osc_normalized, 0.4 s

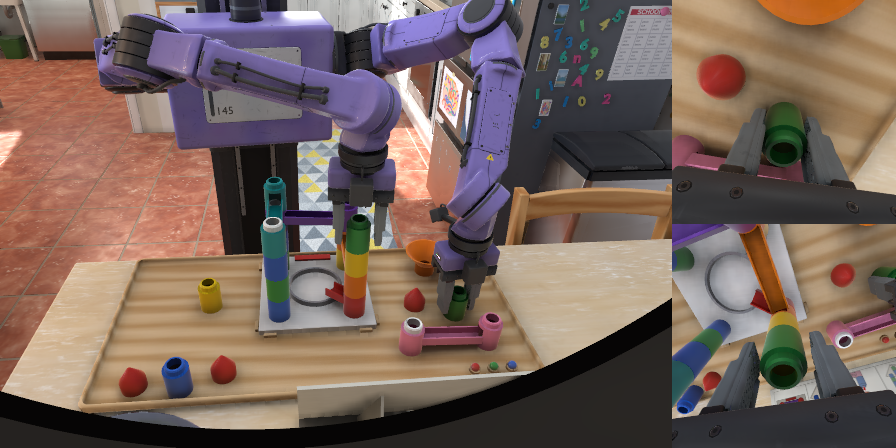R 508 131 923, -1 0 -100, 25 97 0, 50. L 535 308 774, 0 0 -100, 0 100 0, 37. Base. Camera 1100 -37 1349, -81 18 -55, 20 98 2

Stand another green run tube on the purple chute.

[0.003, -0.010, 0.377, 0.000, 0.000, 0.000, -0.07, -0.175, -0.182, 0.344, 0.001, 0.000, 0.178, 0.43, 0.000, 0.000, 0.000]
